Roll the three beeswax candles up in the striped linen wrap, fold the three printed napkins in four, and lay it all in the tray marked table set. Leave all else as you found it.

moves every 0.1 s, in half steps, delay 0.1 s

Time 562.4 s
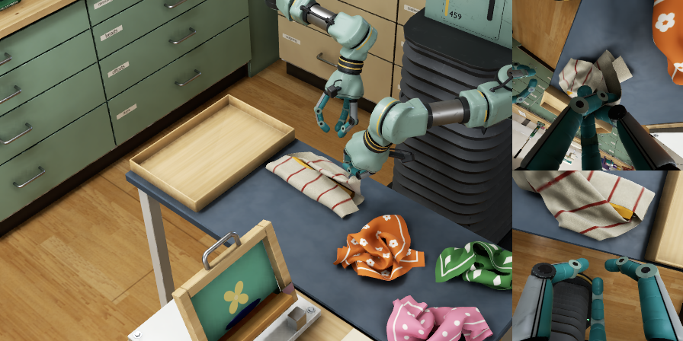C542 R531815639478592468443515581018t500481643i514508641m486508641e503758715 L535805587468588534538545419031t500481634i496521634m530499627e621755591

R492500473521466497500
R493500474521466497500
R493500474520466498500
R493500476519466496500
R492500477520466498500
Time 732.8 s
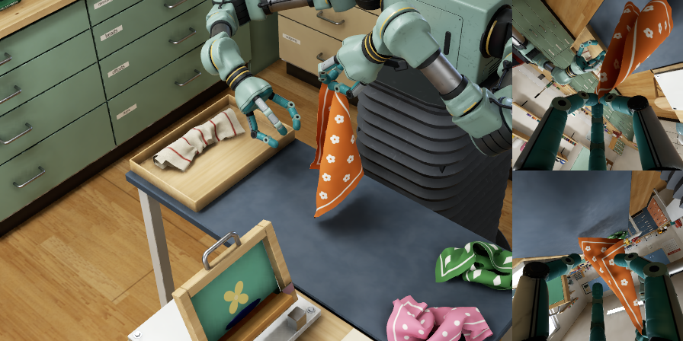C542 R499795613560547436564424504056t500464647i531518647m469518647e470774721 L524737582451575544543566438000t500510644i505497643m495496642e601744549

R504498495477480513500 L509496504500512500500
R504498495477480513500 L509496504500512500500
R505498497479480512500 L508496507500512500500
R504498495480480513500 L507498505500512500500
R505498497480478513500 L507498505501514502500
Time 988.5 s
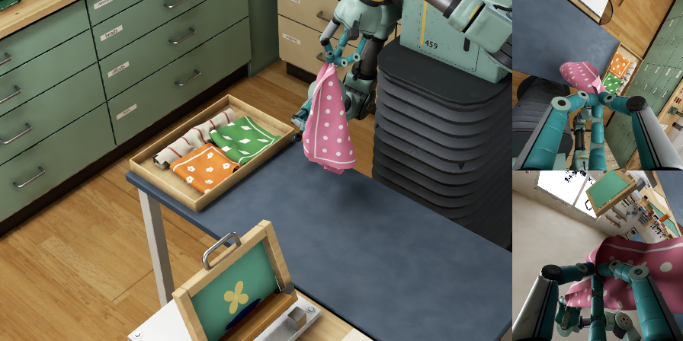C542 R517784599482472406596515477004t500489641i508504640m492504640e551843706 L527731592461592503411463473000t500509645i506497642m495496643e608709566

Rt500506499
R502494503
R501494502t500506498i490496495m509496496
R501494502t500507497i489495495m510496495
R499494503t500507497m511496495
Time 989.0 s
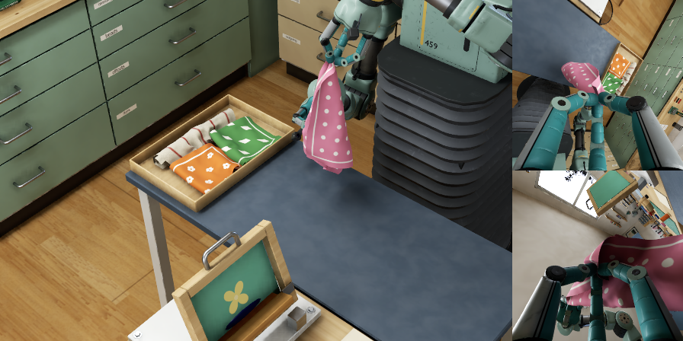C542 R516783600482472406596515477001t500491642i507504641m492502641e551843706 L527731592461592503411463473000t500509645i506497642m495496643e608709566

R499494503t500508497i489494494
R499492503t500508496i488493493m510497495
Rt500508496m510497495
R501492502i487493492m511496494
Rt500509495
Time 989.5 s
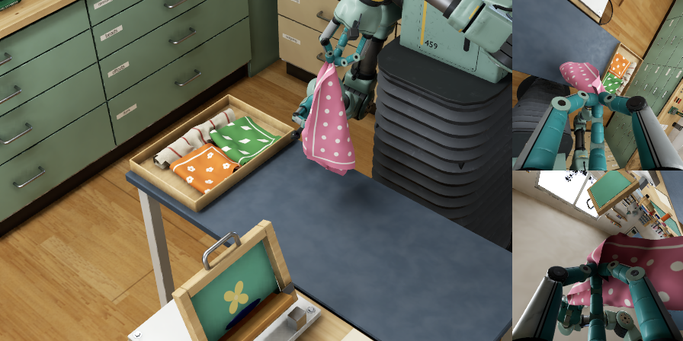C542 R516783600482472406596515477000t500492643i507504643m494501641e550842705 L527731592461592503411463473000t500509645i506497642m495496643e608709566

hold
hold
Ri487492492
hold
hold
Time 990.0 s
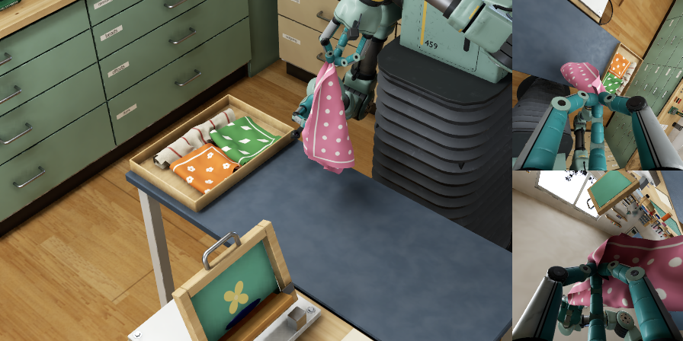C542 R516782600482472406596515477000t500492643i507504643m494501641e550842705 L527731592461592503411463473000t500509645i506497642m495496643e608709566

hold
Rm511496494
hold
hold
Rt500510495
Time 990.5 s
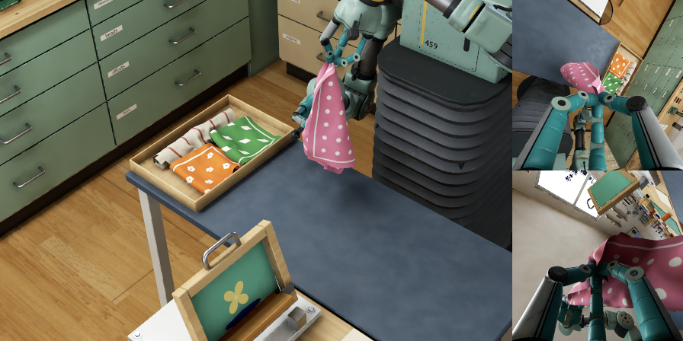C542 R516782600482472406596515477000t500492643i507504643m494501641e550842705 L527731592461592503411463473000t500509645i506497642m495496643e608709566

hold
hold
Ri486492490m512495493
hold
hold
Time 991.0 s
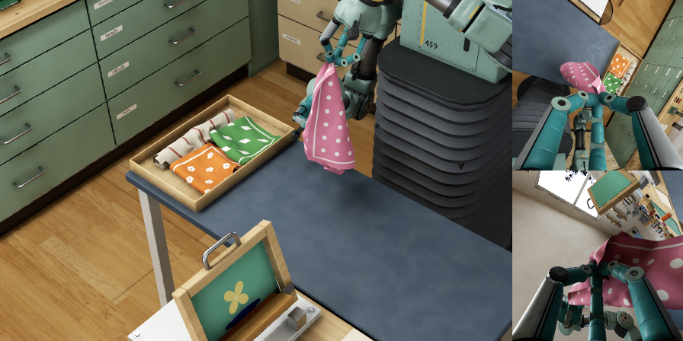C542 R516782600482472406596515477000t500492644i507504644m494502642e550842705 L527731592461592503411463473000t500509645i506497642m495496643e608709566

hold
hold
hold
hold
hold
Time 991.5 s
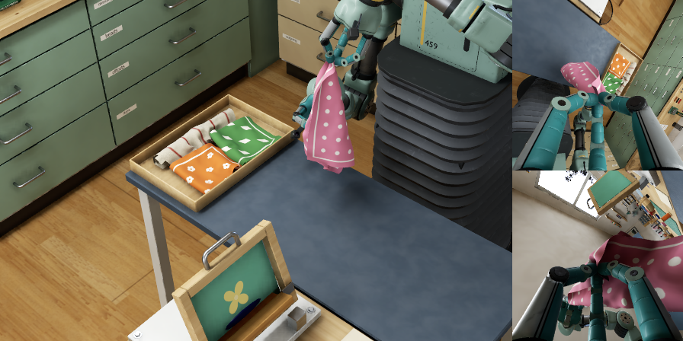C542 R516782600482472406596515477000t500492644i507504644m495501642e550842705 L527731592461592503411463473000t500509645i506497642m495496643e608709566

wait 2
R498496505504490495500 L499498503497504499500
R496494509510482490500 L497498502497506499500
R492492514515474485500 L494498501496508500500
R492492514516470484500 L494498501496506500500
R492492514516470484500 L494500501496506500500
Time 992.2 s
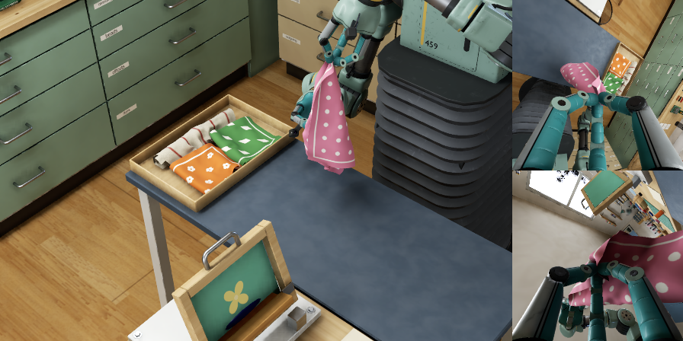C542 R515782601488477403598511485000t500492644i507504644m495501642e544841707 L526731592461592503410463475000t500509645i506497642m495496643e607709567

R492490514516470484500 L494500501496506500500
R493490516515470482500 L492500502496508500500
R494490515515470482500 L491500500494508501500
R495490516515470482500 L489500501494508501500
R495490516515470485500 L490500503494508501500
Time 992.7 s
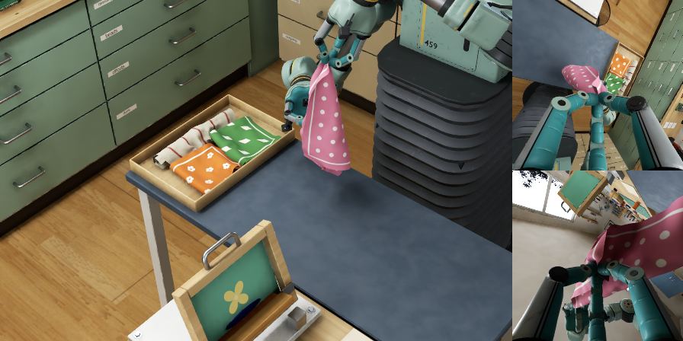C542 R514781603507488401600500507000t500492644i507504643m495501642e527834712 L524732592461592502409463481000t500509645i506497642m495496643e606708568

R494488517515470485500 L490500503496508500500
R495488516516470484500 L492500502496508500500
R496486518521476481500t500511494 L491502500496508500500
R497486520528482480500 L489502501496508500500
R501484522530488481500 L489504501494508501500
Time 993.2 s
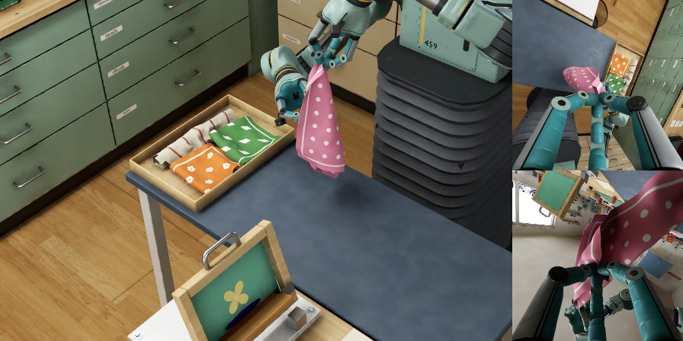C542 R513780607526497403596487526000t500492644i507504643m495501641e514825716 L521732592461592501408462487000t500509645i506497642m495496643e604708569

R502484524533490481500i485492490 L488504502494508501500
R504482528533492481500 L488506502494510501500
R505482529535492480500 L486506503496510500500
R505482529535492480500 L486508503496510500500
R507480528535492480500 L484510504494510501500
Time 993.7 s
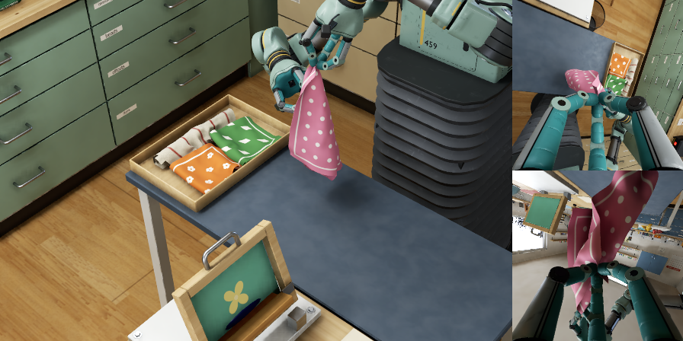C542 R513778612533514407591468527000t500492644i507504644m495502641e503815718 L518734593461592500408461495000t500509645i506497642m495496643e601708571

R508480530535492480500 L484510504494508501500
R509480529535490480500 L484510504494508501500
R511480528535490480500 L484510504496508500500
R513480527533492481500 L484510504496510500500
R515480526534500483500 L482512505493512499500
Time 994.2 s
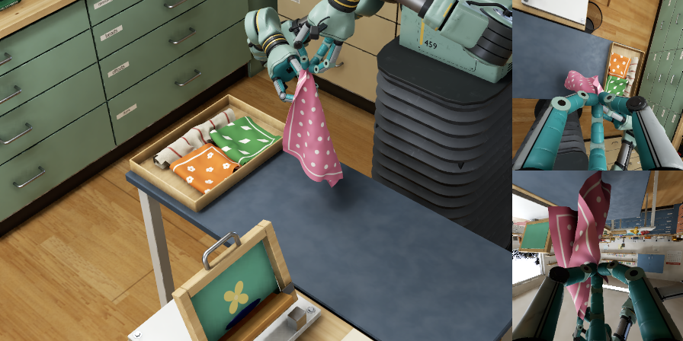C542 R514775618542531415583449523000t500492644i507504644m495502641e494804719 L514736593461592499408461502000t500509645i506497642m495496643e598709573

R515478526535510485500 L482512505493512499500
R516476525536516487500 L482512505493512499500
R519476526537520488500 L481512506493512499500
R518474524537520488500 L480514505493514499500
R519474526539520487500 L478514506493514499500
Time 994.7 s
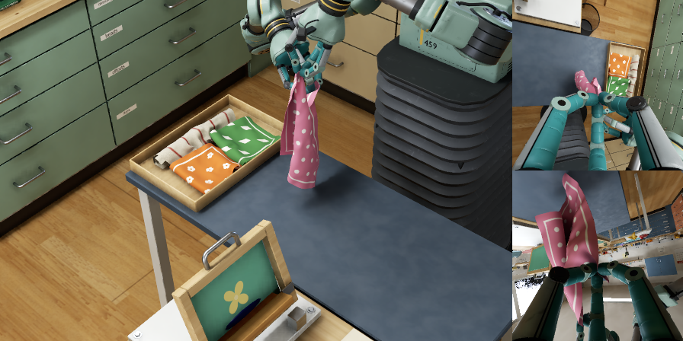C542 R516772623542547422578437504000t500492644i507504644m495502642e488793718 L510739594462592498408462511000t500509645i506497642m495496643e595710575

R518474524538520486500 L478516506493514499500
R521474525536520487500 L478516506493512499500
R523476524536520487500 L478516506492512498500
R522476522537520488500 L480516505493512499500
R521478521537520488500 L481518506493514499500
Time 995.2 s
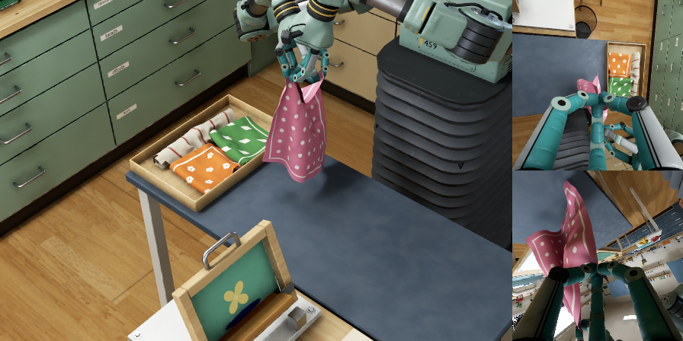C542 R520768628536562431571433476000t500492644i507504644m495502642e483781715 L505743595463593496409464521000t500509645i506497642m495496643e591711578

R520480519537520488500 L482518505493514499500
R520482516532522491500 L484518504493514499500
R520484516527522494500 L485518506493512499500
R522486515524522498500 L487518505491512500500
R522486515522522499500i485492490 L487518505491512500500
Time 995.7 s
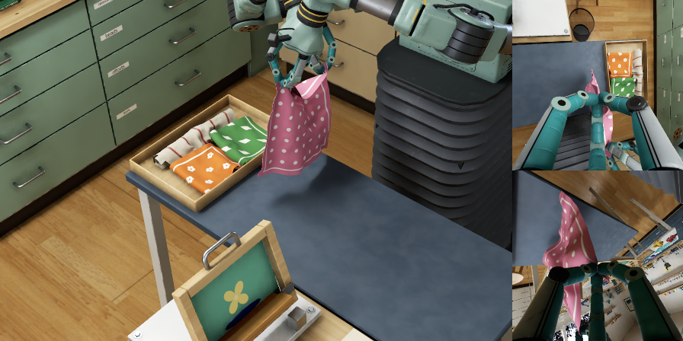C542 R523765633531575442561437451000t500492644i507504644m495502642e480770708 L500747596463593495411466531000t500509645i506497642m495496643e587713581

R523486512521522500500 L489520504493514499500
R522488511521522500500 L489520504493514499500
R522488511521522500500 L489520504493514499500
R522488511521522500500 L489520504493512499500
R521488509521522500500 L490522503493512499500
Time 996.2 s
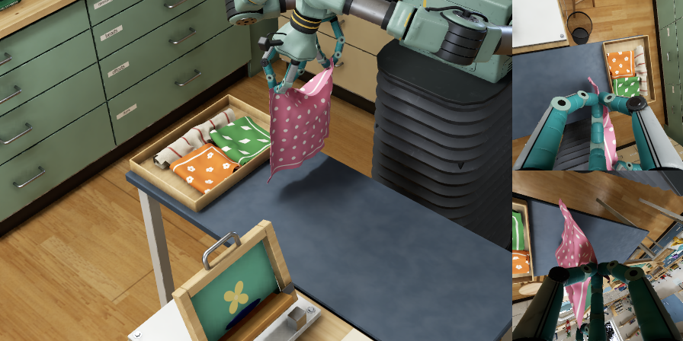C542 R526763635523583450551446434000t500492644i507504644m495502642e479761702 L497751597463593494414469541000t500509645i506497642m495496643e584715582

R523490508521522500500 L490522503493512499500e482524508
R524492505521522500500 L492522502493514499500
R522492506520522498500 L492520502493512499500
R516494505513516499500 L497514502495510498500
R511496503
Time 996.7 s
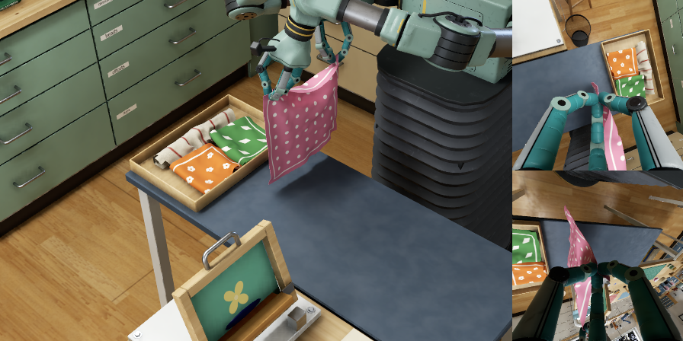C542 R530762637516590459540456419000t500492644i507504644m495502642e479753695 L494756597463593492418472550000t500509645i506497642m495496643e582719583

hold
hold
hold
hold
hold
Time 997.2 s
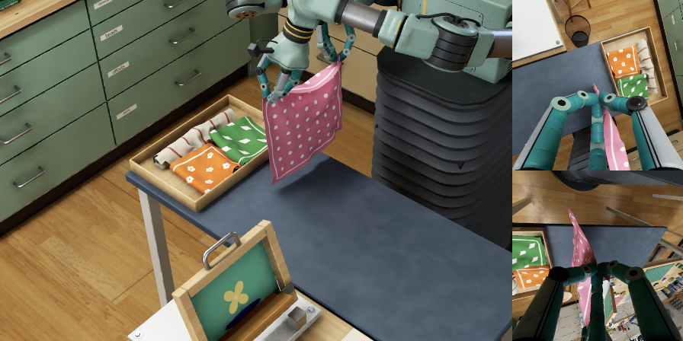C542 R531761638515591462536459416000t500492644i507503644m495502642e479751693 L494757597464593492419473553000t500509645i506497642m495496643e581719584

hold
R504496500
hold
hold
hold
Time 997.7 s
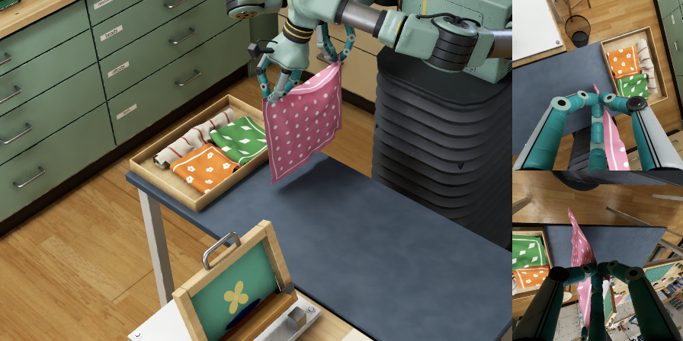C542 R531761638515591461536459417000t500492644i507503644m495502642e479751693 L494757597464593492419473553000t500509645i506497642m495496643e581719584

hold
hold
hold
hold
hold
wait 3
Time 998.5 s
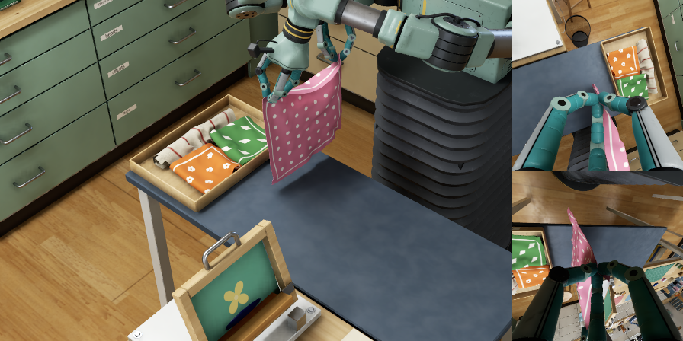C542 R531761638515591461536459417000t500492644i507503644m495502642e479751693 L494757597464593492419473553000t500509645i506497642m495496643e581719584

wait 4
R505500497 L503498496
R504502495 L500496491
R505504493 L498496488
R502504492 L498496488
R503504494 L498496488
